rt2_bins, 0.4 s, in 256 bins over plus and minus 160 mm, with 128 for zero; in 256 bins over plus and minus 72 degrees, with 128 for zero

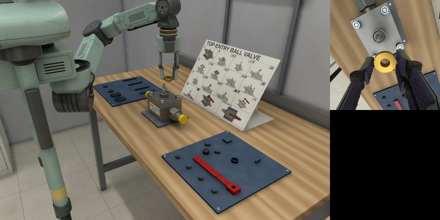R 587 -16 194, 0 -1 -100, 91 -42 1, 36. Base. Camera 73 -834 534, 46 76 -46, 85 -52 0

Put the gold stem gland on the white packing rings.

0 128 151 116 128 128 128 183 128 128 128
